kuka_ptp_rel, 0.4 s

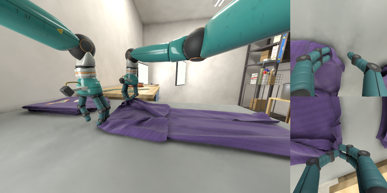R joints 104 48 -65 55 80 -81 -6, 712 -225 55, 21 2 -98, 80 58 18, 0, tips 0 -6 142, 12 7 144, -12 7 144. L joints 126 31 -101 76 -73 66 110, 557 -38 28, 6 -6 -100, 73 68 0, 45, tips 0 31 146, 12 -30 147, -12 -30 146. Torso joints 387. Base. Head -28 10. Camera 178 -44 169, 87 -46 -17, -47 -88 0

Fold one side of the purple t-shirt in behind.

L: PTP_REL {A1 0.60, A2 0.44, A3 0.38, A4 -0.03, A5 0.51, A6 0.77, A7 -0.40}
L: GRIP(56.4)
L: SET_thumb({thumb_x 0.0, thumb_y 3.8, thumb_z 0.0})
L: SET_index({index_x 0.0, index_y -3.6, index_z 0.0})
L: SET_middle({middle_x 0.0, middle_y -2.9, middle_z 0.0})
